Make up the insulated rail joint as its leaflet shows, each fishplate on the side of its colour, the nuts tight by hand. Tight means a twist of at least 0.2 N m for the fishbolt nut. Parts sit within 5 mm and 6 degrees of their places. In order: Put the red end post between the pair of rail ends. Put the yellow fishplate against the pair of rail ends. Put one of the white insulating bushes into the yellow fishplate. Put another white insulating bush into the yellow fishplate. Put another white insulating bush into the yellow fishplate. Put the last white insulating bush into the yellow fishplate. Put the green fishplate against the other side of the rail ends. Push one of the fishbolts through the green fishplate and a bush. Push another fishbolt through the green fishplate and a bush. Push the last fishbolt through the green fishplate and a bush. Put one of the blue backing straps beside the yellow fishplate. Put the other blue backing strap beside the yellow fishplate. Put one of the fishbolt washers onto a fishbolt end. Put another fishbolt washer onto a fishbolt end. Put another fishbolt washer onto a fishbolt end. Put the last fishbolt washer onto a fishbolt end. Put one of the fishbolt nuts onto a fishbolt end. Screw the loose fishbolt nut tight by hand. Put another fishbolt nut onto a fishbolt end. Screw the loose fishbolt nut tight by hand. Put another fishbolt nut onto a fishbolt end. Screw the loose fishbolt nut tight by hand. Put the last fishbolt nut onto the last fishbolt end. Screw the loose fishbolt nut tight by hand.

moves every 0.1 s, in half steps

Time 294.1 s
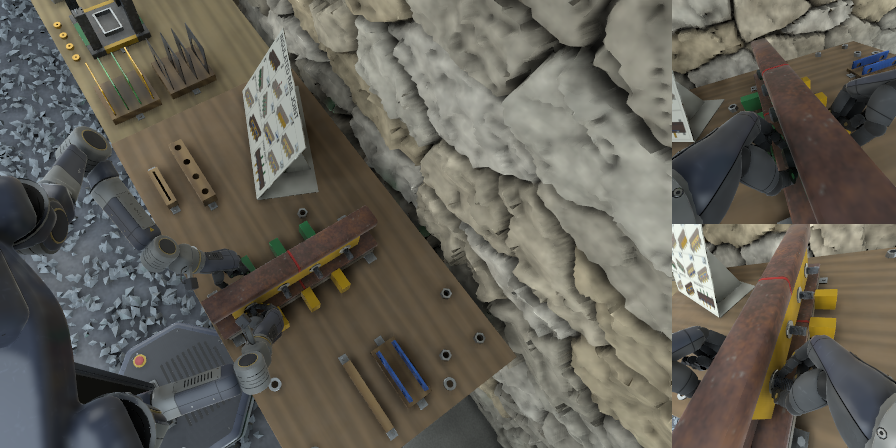C566 R468798320446568548580526554006t514531624i515562626m506543573r490541565l479539558e403765254 L457797336528590465417504444016t515474624i516433625m506455563r490457556l478459551e370737397

hold
hold
Lt503480495i503520494
Lt501490498i501510498
Lt500501500i499500500
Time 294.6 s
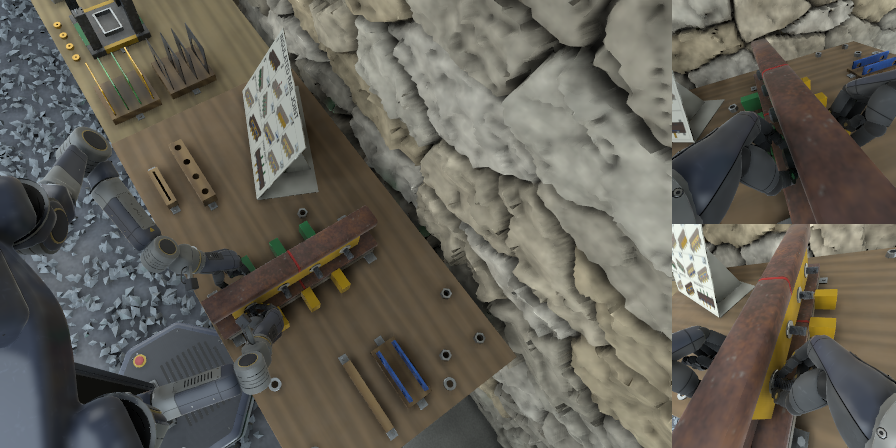C566 R468798320446568548580526554006t514531624i515562626m506543573r490541565l479539558e403765254 L457797336528590465417504444017t515476624i515432625m506455563r490457556l478459551e370737397

Lt500501500i500498500
Lt500502500i500497500
Lt500503500i500496500
Lt500503500i500496500
Li500496500
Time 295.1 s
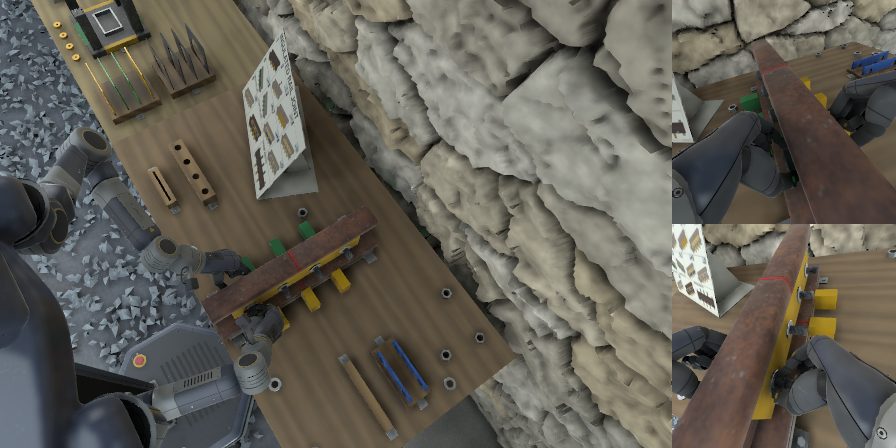C566 R468798320446568548580526554006t514531624i515562626m506543573r490541565l479539558e403765254 L457797336528590465417504444023t514479624i515428625m506455563r490457556l478459551e370737397

hold
Li501498500
hold
L494500505
